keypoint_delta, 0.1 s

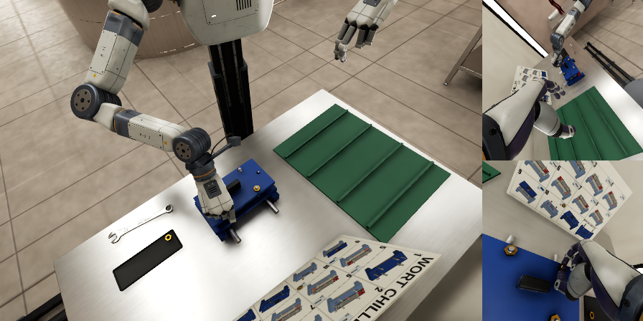R -109 660 291, 0 100 0, 41 0 -91, 5, tips 18 32 106, 18 60 108, 7 45 63, -10 43 56, -22 42 51. L 245 398 610, 0 100 0, 78 0 63, 70, tips 15 -5 125, 24 -89 125, 6 -89 125, -10 -40 66, -22 -40 59. Base. Camera 745, -9 82 57, 99 10 0

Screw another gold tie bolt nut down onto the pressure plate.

R501499499495501502506501498t500498500i500503500m500500501r500500500l500500500 L500500500504500503497500497t500500500i500500500m500499500l500500500 B500500500
